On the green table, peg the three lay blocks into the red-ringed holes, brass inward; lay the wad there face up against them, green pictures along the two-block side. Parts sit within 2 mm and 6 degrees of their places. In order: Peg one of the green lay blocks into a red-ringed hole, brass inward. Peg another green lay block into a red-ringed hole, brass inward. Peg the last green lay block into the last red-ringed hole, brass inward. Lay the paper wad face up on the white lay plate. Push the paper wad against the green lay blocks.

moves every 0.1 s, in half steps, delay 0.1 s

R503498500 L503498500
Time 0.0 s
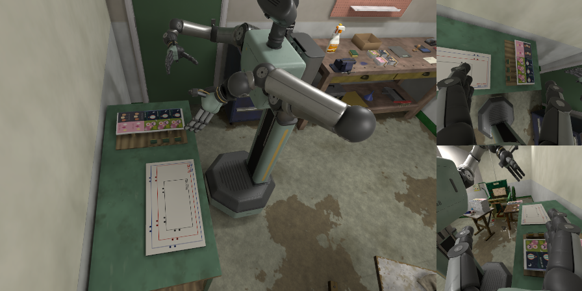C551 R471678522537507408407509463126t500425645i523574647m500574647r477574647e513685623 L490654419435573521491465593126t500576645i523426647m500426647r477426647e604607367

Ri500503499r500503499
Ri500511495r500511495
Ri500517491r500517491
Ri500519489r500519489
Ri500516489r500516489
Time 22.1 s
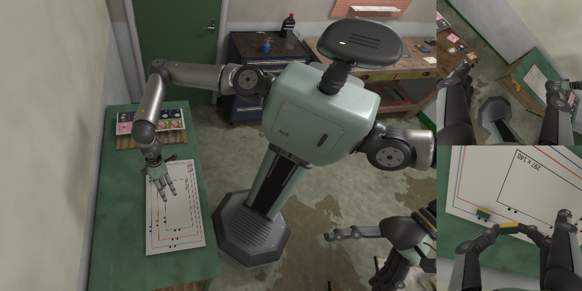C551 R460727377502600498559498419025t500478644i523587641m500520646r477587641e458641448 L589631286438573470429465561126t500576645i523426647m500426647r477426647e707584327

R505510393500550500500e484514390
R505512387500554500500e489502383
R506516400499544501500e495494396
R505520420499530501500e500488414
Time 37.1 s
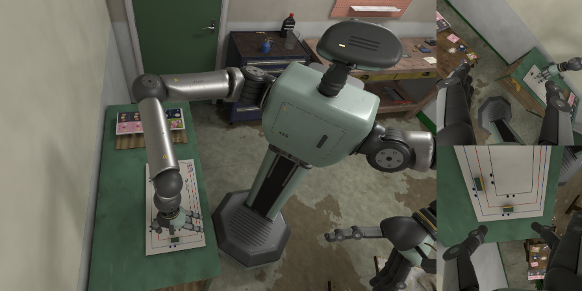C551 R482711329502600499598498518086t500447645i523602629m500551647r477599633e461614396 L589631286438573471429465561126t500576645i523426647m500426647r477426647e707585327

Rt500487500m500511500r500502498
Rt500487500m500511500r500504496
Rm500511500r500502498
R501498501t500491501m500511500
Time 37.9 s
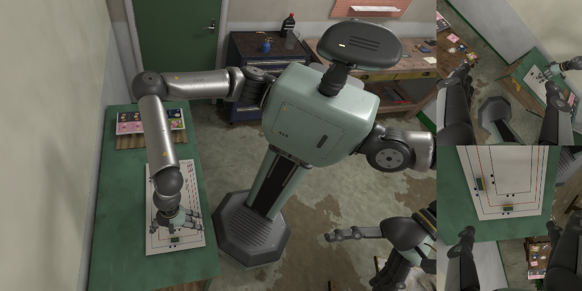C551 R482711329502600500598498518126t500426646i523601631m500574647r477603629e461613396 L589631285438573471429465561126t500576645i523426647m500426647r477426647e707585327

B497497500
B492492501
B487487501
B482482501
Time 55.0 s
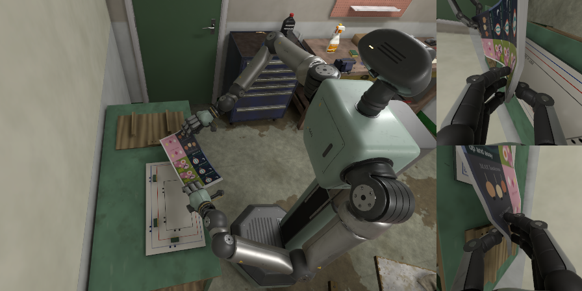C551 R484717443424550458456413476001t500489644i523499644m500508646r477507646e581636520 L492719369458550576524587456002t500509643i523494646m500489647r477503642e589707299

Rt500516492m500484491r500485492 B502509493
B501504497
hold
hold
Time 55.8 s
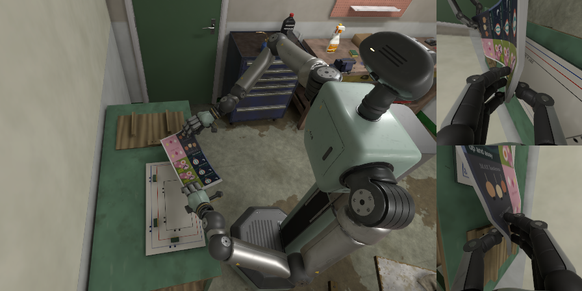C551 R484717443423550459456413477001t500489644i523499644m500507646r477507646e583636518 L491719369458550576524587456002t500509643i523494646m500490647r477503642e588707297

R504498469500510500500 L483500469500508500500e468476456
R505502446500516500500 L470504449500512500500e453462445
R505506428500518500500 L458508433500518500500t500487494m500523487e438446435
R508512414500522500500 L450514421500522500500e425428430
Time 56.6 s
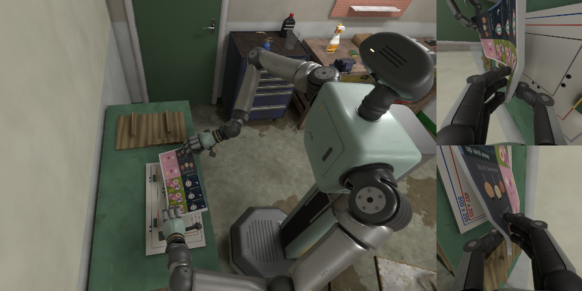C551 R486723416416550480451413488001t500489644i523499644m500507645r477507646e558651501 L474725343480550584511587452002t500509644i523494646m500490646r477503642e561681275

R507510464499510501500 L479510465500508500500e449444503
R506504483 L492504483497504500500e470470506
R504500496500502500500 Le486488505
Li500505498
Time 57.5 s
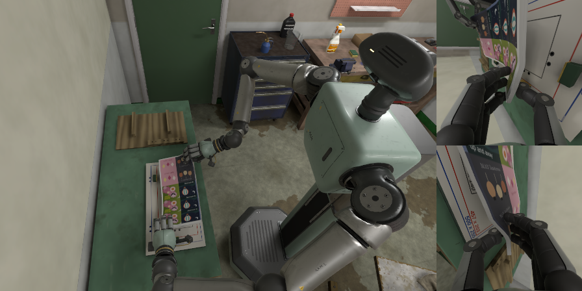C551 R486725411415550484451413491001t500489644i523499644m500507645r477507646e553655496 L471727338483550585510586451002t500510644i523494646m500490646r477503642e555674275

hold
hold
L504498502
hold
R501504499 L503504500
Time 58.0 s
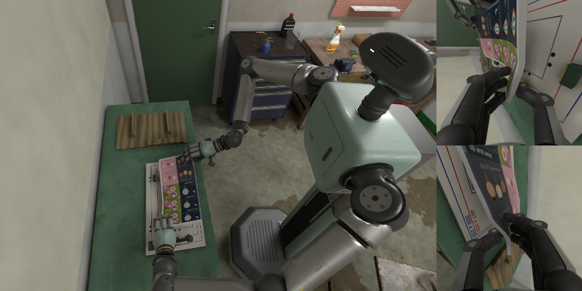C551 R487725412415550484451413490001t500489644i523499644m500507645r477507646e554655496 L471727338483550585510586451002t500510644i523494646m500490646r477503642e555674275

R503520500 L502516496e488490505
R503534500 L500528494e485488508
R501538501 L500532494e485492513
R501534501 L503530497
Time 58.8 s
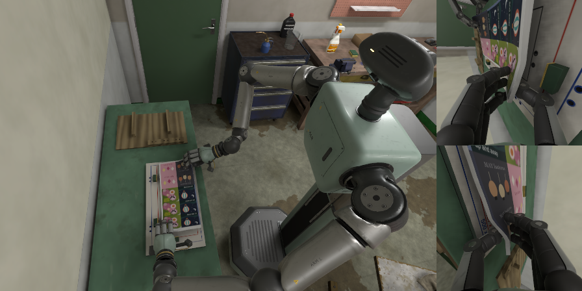C551 R486737412415550484451413491003t500487645i523499644m500508646r477507646e553661492 L470737337483550585510587451002t500510644i523494646m500491646r477503642e552673278

hold
R505494506t500501499i500502500m500501500r500501499
R515496519t500501499i500502500m500502500
R522498534t500498498i500505500m500505500r500504499
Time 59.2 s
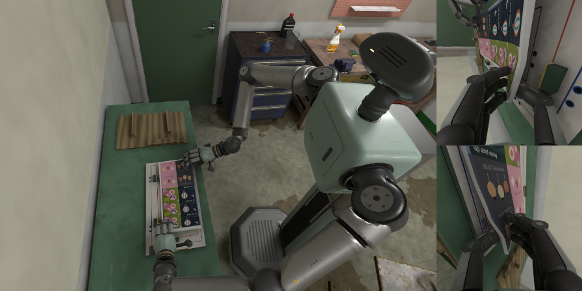C551 R487736413415550484451413491007t500484645i523502645m500509646r477509646e554660493 L470737337483550585510587451002t500510644i523494646m500491646r477503642e552673278

R529498544t500496498i500512501m500506500r500508500e534498531 Lt500484493i500507497r500501500
R532496544t500496499i500516501m500506501r500508501e541498536
R531496543i500511502r500505501
R524488535501490499500t500498500r500501501
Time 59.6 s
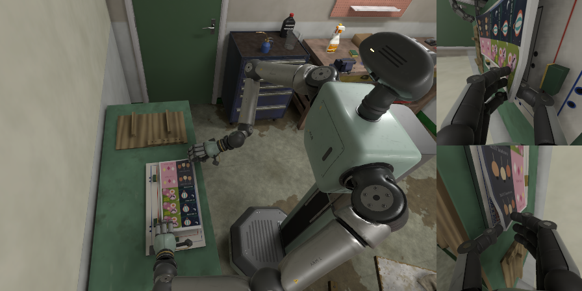C551 R493736421415550484451414491017t500480644i523514646m500514646r477516646e560660499 L470737337483550585510587451002t500510644i523494646m500491646r477504642e552673278

R516474523505476493500t500500501
R508460512506466489500t500502500m500501500
R507458505506464486500t500503500
R507468502505472487500t500503500
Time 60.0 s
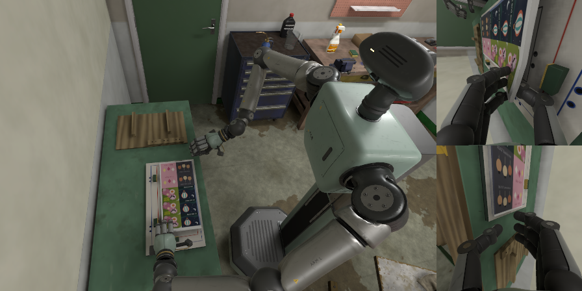C551 R496729426424556468449417476018t500480645i523517647m500516646r477516647e571645511 L470737337483550585510587451002t500510645i523494646m500491646r477504642e552673278

R504482502
hold
hold
R489500491500496500500
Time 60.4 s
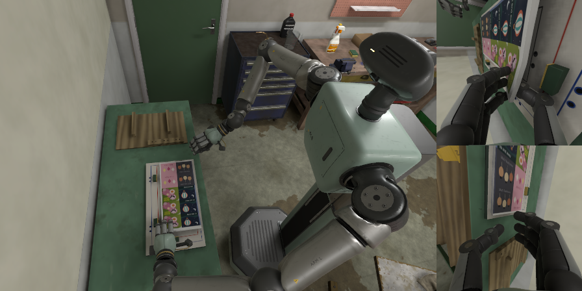C551 R496727426427559465448419472017t500482645i523517647m500516646r477516647e573642513 L470737337483550585510587451002t500510645i523494646m500491646r477504642e552673278

R477502478501490499500
R461506463503486494500e448494472
R448508452503482492500e434490463
R439508445503478492500e430492456 Lt500483492m500523488r500501500
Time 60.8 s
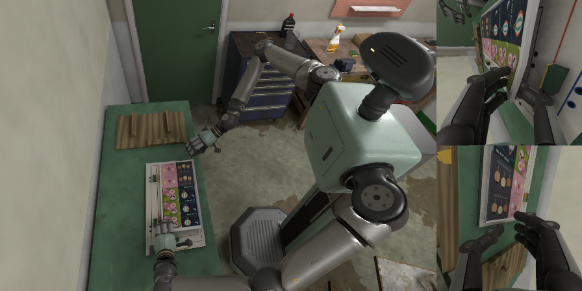C551 R488728418433562458449421466017t500482645i523517647m500516646r477516647e563641508 L470737337483550585510586451002t500510645i523494646m500491646r477504642e552673278

R439508445505478493500e430492450
R444508451503480494500
R455512457503482494500
R472518472502488496500
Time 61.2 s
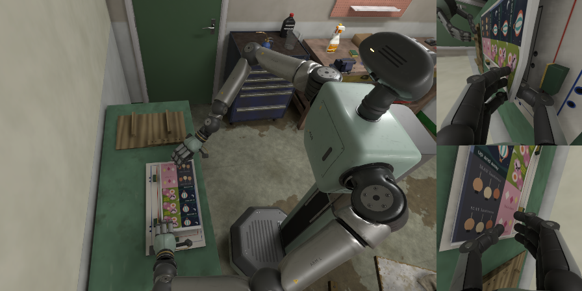C551 R476731407443566451451425456017t500482645i523517647m500516646r477516647e551641498 L470737337483550585510587451002t500510645i523494646m500491646r477505642e552673278

R485522484500494497500 Lt500487494i500505498m500517492
R496524496 Lt500495498i500502499m500506497
R500522500 Lt500501500i500499500m500499500
R503514500 Lr500499500
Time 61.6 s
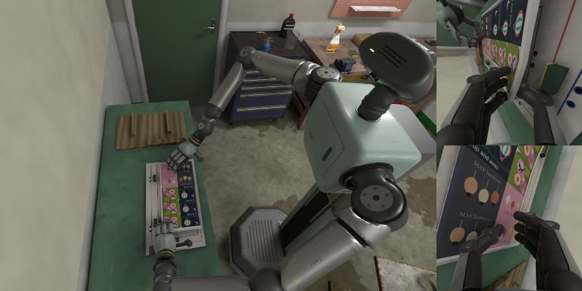C551 R473737405446567449451426455016t500482645i523517647m500516646r477516647e548644494 L470737337483550585510586451004t500512645i523493646m500489646r477505642e552673278

L504496499i500499500r500498500
Rt500498501 L506496486t500500499i500499500m500499500
L508496471t500502500i500497500m500497500r500496501
Rt500497501 L511496458t500506499i500492500m500493500r500489502
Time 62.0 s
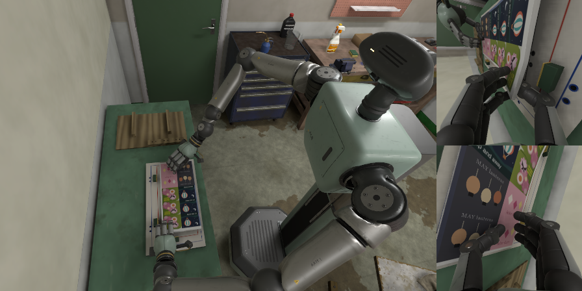C551 R473737405445567449451425455015t500484644i523517647m500516646r477516647e548644494 L471737334483550585510586451008t500514645i523492646m500488646r477503642e553673277

L512496454t500507499i500492500m500494500r500484503
Rt500496502 L512484462t500506499m500497500r500486503e502482479
L510470478t500504500r500490503e510486472
Rt500495502 L513456496501498499500t500500501m500501500r500494502
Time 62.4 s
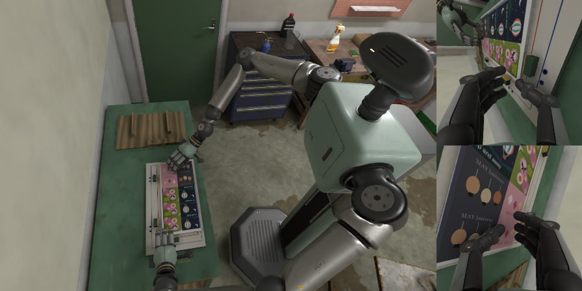C551 R473737405445567449451426455015t500484644i523517647m500516646r477516647e548644494 L473733326483550585510586451020t500521644i523484646m500483646r477487645e555670271

L520448507501492499500t500498500
L533460521499486499500t500497500
Rt500495502 L545474535499478499500
Rt500494502 L554482548499472499500
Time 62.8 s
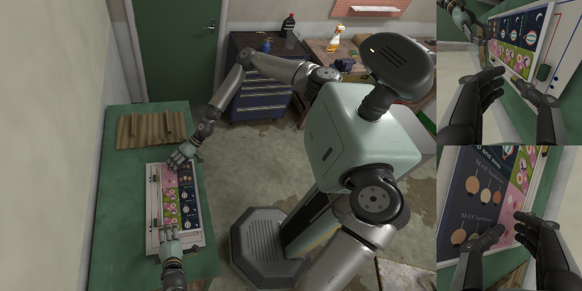C551 R473737405445567449451425455015t500483645i523517647m500516646r477516647e548644494 L478725330475551582516586451017t500519645i523484646m500484646r477484646e570677262

L564484558499468499500
R503502500 L569484567499464499500
R503490500t500494501 L572488583497458500500
R503478503 L572496597497454500500
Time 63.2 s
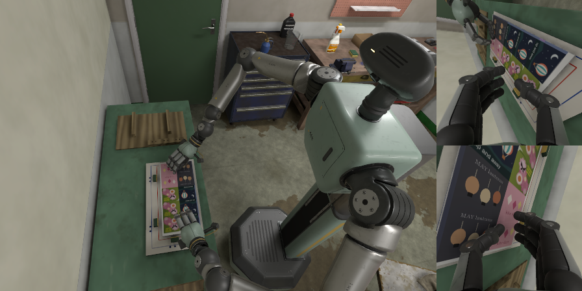C551 R473736405446567449451426455018t500481646i523517647m500516646r477516647e548644494 L492723344454554571530584455017t500518645i523484646m500484646r477484646e591688260

R496474517t500497500 L566502608499452499500
R491480532t500502499e507484510 L554510607499452499500
R489490542t500504499e508482512 L543516598497458500500
R488494546e511490512 L534516585497464500500e558568615
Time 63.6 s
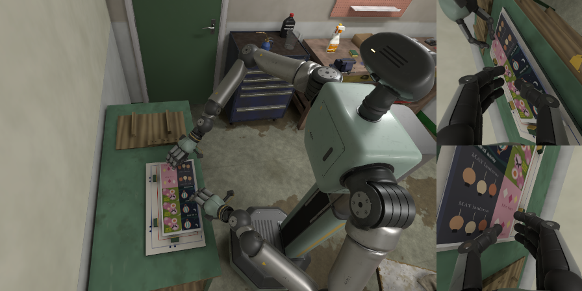C551 R472732411446567449451425455019t500480645i523517647m500516646r477516647e550640497 L503726366434555551545583467017t500518645i523484646m500484646r477484646e606703276

R488500546 L522522566496472498500e553554612
R488504543 L512534549496478498500
R490514533 L501540528497486500500
R494524517 L492540510
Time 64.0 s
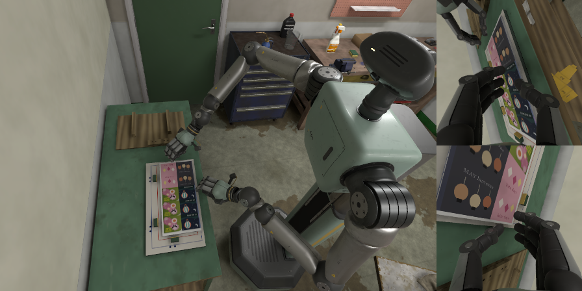C551 R469734420446567449451425455017t500482645i523517647m500516646r477516647e552640500 L506733377428558538551582474017t500518645i523484646m500484646r477484646e613711294

R500522503 L490530498
R501510499
hold
hold
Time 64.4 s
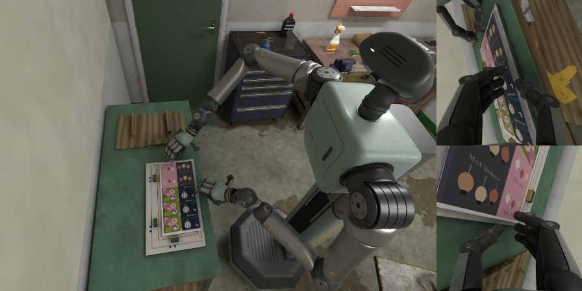C551 R468737421446567449451426455017t500482645i523517647m500516646r477516647e552642499 L504737377427557537551582474017t500518645i523484646m500484646r477484646e613711295

hold
hold
hold
R502498496 L499500496
hold
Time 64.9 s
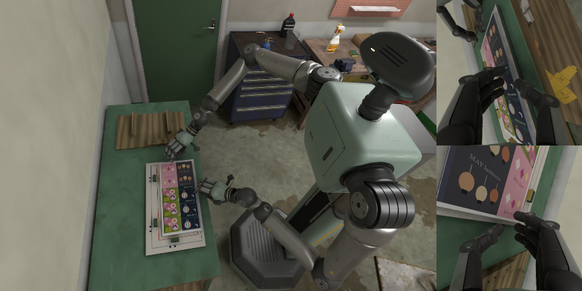C551 R468737421446567449451425455017t500482645i523517647m500516646r477516647e552642499 L504737377427557537551582474017t500518645i523484646m500484646r477484646e613711295

hold
L503498497
hold
R503498497
R503500492 L493502493
R504504486 L484506488
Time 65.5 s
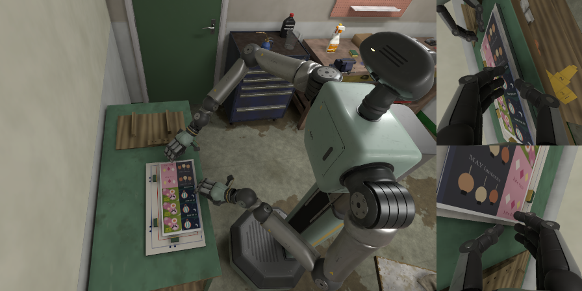C551 R468737421446567449451425455017t500482645i523517647m500516646r477516647e552642499 L504737377427557537551582474017t500518645i523484646m500484646r477484646e612711294

R499504484 L482506486
R496500487 L486504488
R495498488 L489502488
R495498488 L492500488
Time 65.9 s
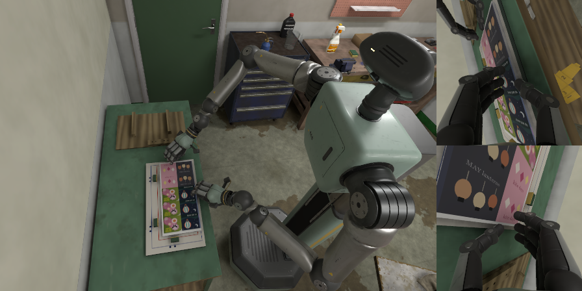C551 R468738418446567449451426455017t500482645i523517647m500516646r477516647e550643497 L500738374427558537551582474017t500518645i523484646m500484646r477484646e611711293

R496498487 L491498487
R495498486 L489498485
R494498487 L489498485
R495498488 L491498487
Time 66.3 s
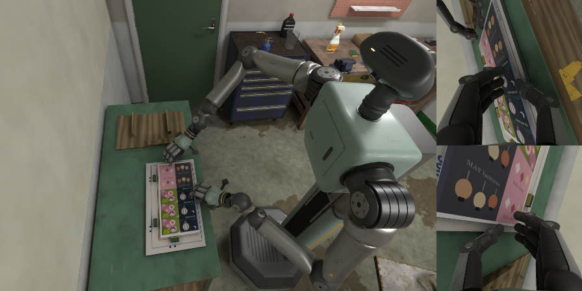C551 R466738416445567449451426455017t500482645i523517647m500516646r477516647e549643495 L498738372427558537551582474017t500518645i523484646m500484646r477484646e610710292

R498498491 L495498491
hold
Rt500501500
hold
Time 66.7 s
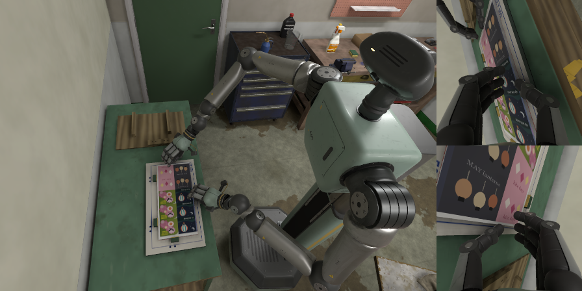C551 R465738415445567449451426455017t500481645i523517647m500516646r477516647e548644495 L498738371427558538551582474017t500519645i523484646m500484646r477484646e609710292

R503498497
R507492502 L504496502t500499500
R511486509t500500499i500501500m500502500r500501500 L510488508t500501500i500497500m500498500r500497500
R512472513t500496500i500505500m500505500r500505500 L515474511t500505500i500494500m500494500r500494500
R515458513t500492500i500508500m500508500r500508500e510472517 L520458507t500509500i500491500m500491500r500491500
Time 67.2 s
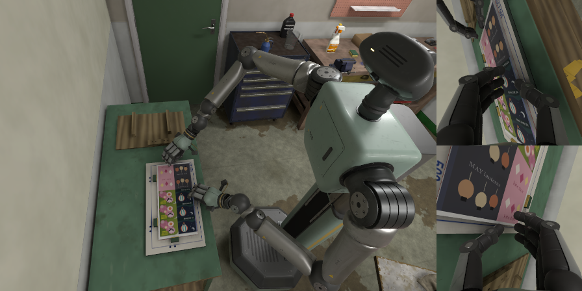C551 R467737416446567449451426455018t500482645i523517647m500517646r477517647e550642497 L498737372427558537551582474018t500519645i523483646m500483646r477483646e610710292

R520444517t500489500i500510500m500510500r500511500e521466527 L526444493t500511500i500489500m500489500r500489500
R527436518t500488500i500511500m500511500r500512500e534468534 L531440477t500512500i500489500m500489500r500488500
R527434518t500487500i500512500m500512500r500512500e534470531 L534438469t500512500i500488500m500488500r500488500
R525442515t500489500i500510500m500510500r500510500e529468525 L533442468t500510500i500491500m500491500r500491500
